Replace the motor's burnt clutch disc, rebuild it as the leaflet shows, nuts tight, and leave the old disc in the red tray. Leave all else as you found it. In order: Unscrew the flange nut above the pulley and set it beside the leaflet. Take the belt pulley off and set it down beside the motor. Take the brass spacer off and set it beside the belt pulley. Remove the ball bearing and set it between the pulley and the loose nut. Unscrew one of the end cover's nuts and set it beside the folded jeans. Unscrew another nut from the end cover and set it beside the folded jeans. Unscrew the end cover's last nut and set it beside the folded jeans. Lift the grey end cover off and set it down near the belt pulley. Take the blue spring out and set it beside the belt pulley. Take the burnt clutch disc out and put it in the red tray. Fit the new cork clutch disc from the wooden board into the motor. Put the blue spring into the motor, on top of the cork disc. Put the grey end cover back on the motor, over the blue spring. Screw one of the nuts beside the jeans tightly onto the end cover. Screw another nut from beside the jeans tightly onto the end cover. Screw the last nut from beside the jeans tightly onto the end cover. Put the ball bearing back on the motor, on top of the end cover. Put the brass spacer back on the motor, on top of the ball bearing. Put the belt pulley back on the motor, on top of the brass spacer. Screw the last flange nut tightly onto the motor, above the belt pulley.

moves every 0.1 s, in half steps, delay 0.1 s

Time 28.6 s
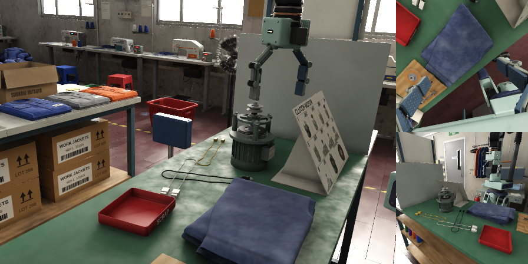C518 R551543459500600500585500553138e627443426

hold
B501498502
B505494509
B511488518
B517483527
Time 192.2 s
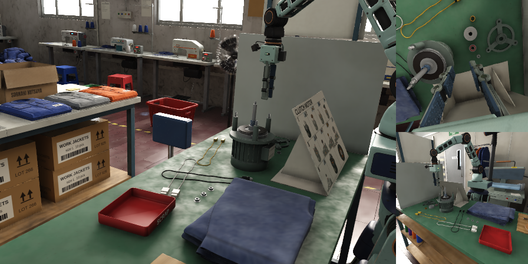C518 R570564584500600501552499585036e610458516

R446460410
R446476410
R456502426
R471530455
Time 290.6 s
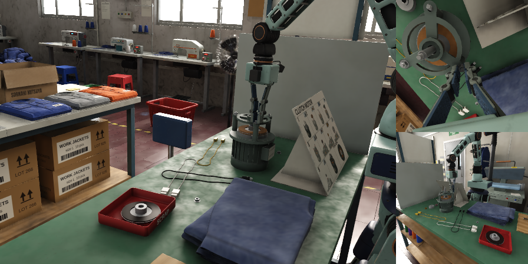C518 R555578543500600500567500426012e601454490

R500502500500606500500
R501502498500600500500
R501502498501562498500
R501500498501518498516
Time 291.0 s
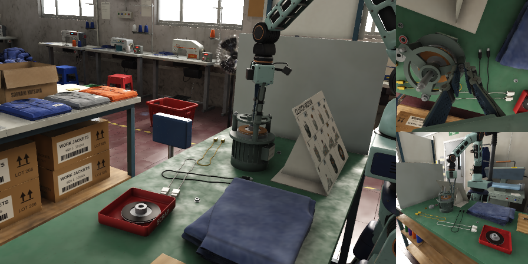C518 R555578543500600500500500400012e597455486

R501500498500478500500
R500500500500448500500
R500500500500420500500
R499500502500400500500
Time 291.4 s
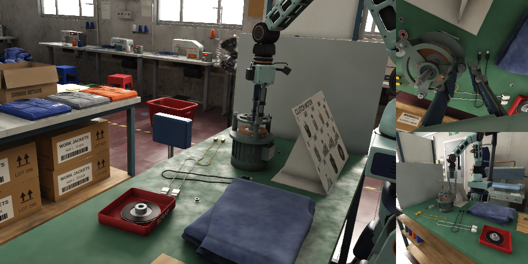C518 R555578543500600500523500403028e598455486

R501498503500392500500
R499498502500388500500
R500500500500388500500
R500500500500388500500
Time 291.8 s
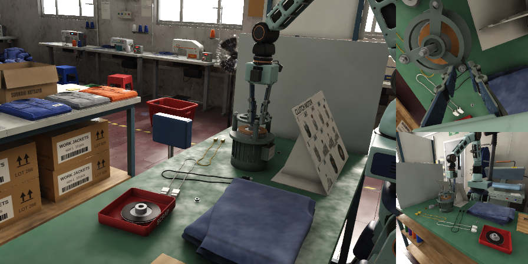C518 R555578543500600500586500450028e601453491

R500500500500390500500
R500500500500390500500
R500500500500388500500
R500500500500390500500
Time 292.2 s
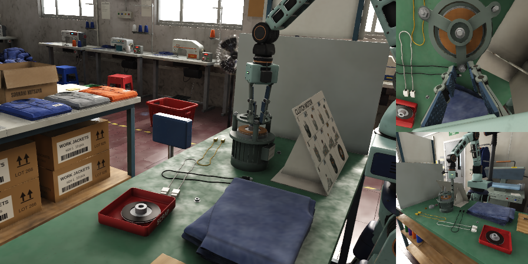C518 R555578543500600500595500530028e605452495

R500500500500390500500
R500500500498390499500
R502500501498388499500
R500500500500390500500
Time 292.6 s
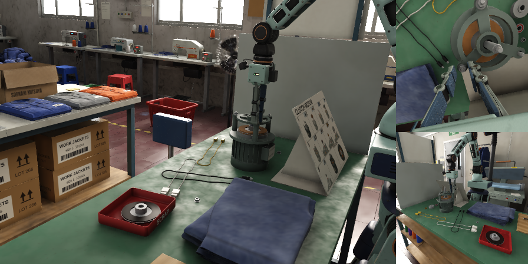C518 R555578543500600500542500591028e608452499

R500500500500390500500
R500500500500390500500
R499500502500390500500
R500500500500390500500
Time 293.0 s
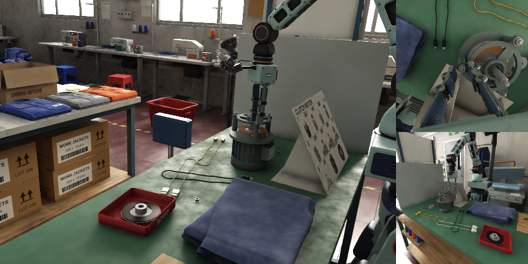C518 R555578543500600500461500592028e611452503

R500500500500388500500
R500500500500390500500
R500500500500388500500
R502500501500390500500
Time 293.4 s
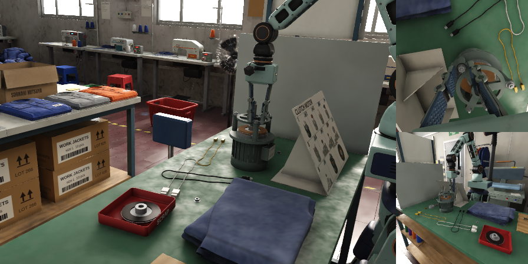C518 R555578543500600500406500533028e614452507

R502500501500388500500
R500500500500396500472
R500500500500434500500
R500500500500476500500
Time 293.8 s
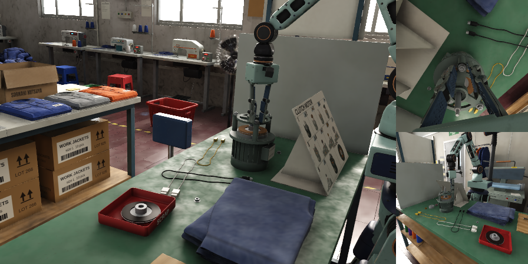C518 R555578543500600500409500458023e617453511

hold
hold
hold
hold
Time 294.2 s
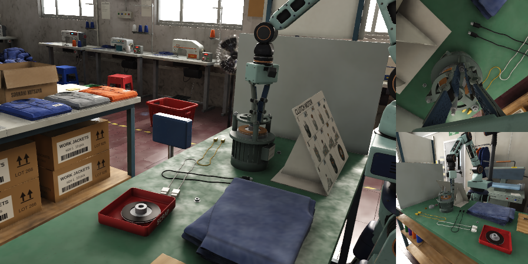C518 R555578543500600500411500454012e617453512

R500500500500544500500
R500500500500590500500
R501500498500606500500
R499500497500606500500
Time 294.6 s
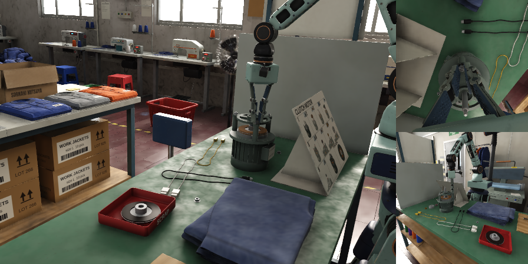C518 R555578543500600500400500495012e616453510

R499500497500606500500
R498500499500608500500
R498500499500608500500
R498500499500608500500
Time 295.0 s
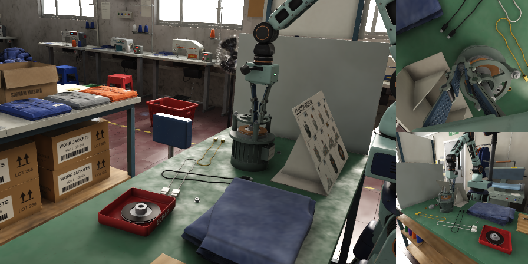C518 R556578543500600500427500568012e613452506

R496500498500608500500e483498476
R496500498500606500500
R496500498502606501500
R496500500502606501500
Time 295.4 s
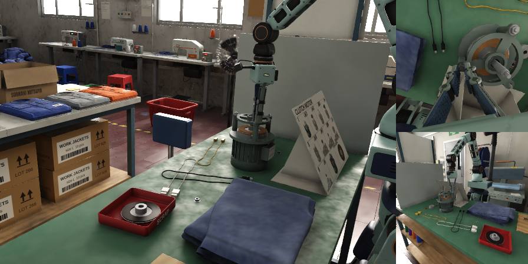C518 R556578543501600500498500600012e610452502

R496500500499608502500
R497502501499608502500
R497502501502606501500
R497502501502606501500
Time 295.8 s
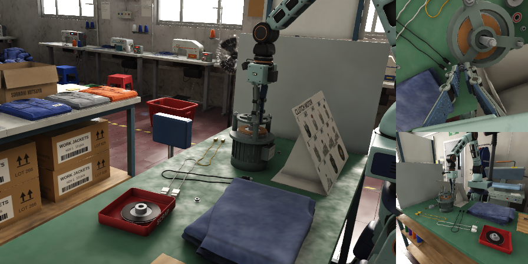C518 R556578543500600500571500571012e607452498

R497502501500608500500
R497502501500608500500
R497502501500608500500
R499502502500608500500
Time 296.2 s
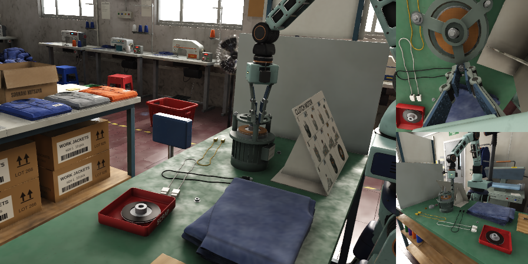C518 R555578543500600500600500497012e604453494

R499502502502606501500
R500502500500608500500
R500502500500608500500
R500502500500608500500
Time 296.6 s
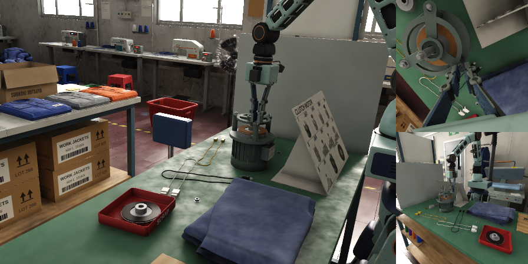C518 R555578543500600500567500426012e601454490

R500502500501606498500e474510472
R501502498501600498500
R501502498501562498500
R501500498500520500516
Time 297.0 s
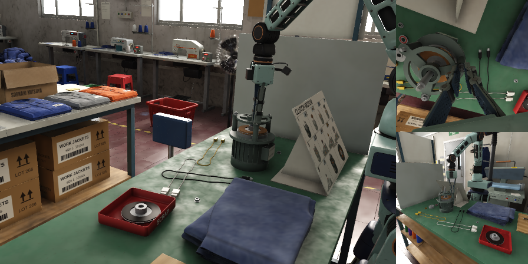C518 R555578543500600500500500400012e597455485

R501500498500478500500
R501500498500448500500
R500500500500420500500
R500500500500398500500
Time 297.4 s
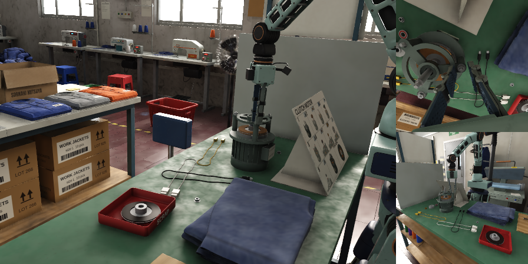C518 R555578543500600500522500402028e597455486

R499498502500390500500
R501498503500388500500
R502500501500388500500
R500500500500388500500
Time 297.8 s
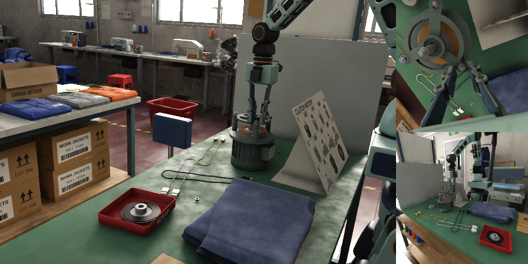C518 R555578543500600500586500450028e601453490

R500500500500390500500
R500500500500390500500
R500500500500390500500
R499500502500388500500
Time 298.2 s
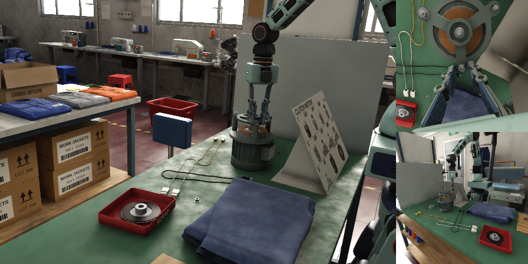C518 R555578543500600500596500530028e605452495

R499500502500388500500
R500500500500388500500
R500500500500388500500
R500500500500390500500
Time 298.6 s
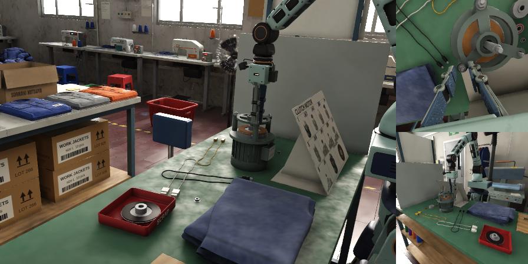C518 R555578543500600500541500591028e608452499

R500500500500390500500
R500500500498390499500
R500500500498390499500
R500502500500390500500
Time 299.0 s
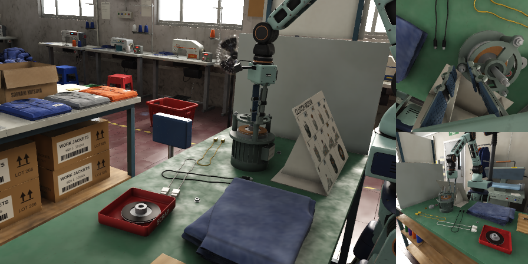C518 R555578543500600500461500592028e611452503

R502500501502390501500
R502500501500388500500
R500500500500388500500
R500500500500390500500
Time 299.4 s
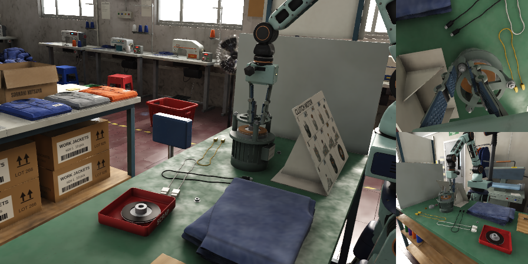C518 R555578543500600500405500533028e614452507

R500500500500390500500
R500500500500398500472
R499502502500434500500
R500502500500476500500
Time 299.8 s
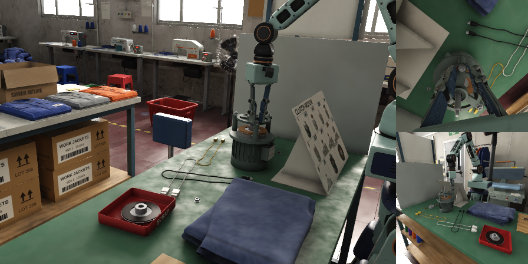C518 R555578543500600500409500458022e617453511

hold
hold
R500500500500544500500
R501500498500586500500
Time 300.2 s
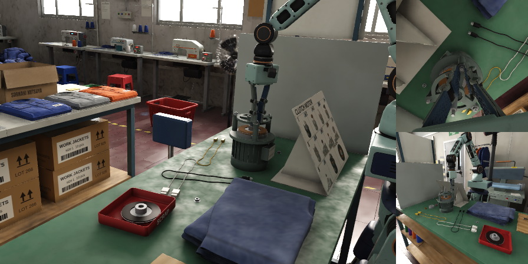C518 R555578543500600500410500457012e617453512

R501500498500602500500
R499500497500604500500
R498500499500604500500
R498500499500602500500
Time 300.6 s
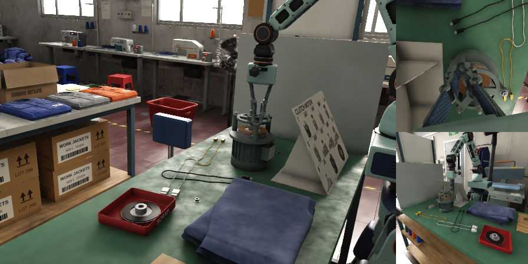C518 R555578543500600500405500531012e614452508

R498500499500602500500
R498500499500602500500
R496500498500602500500
R496500498500602500500
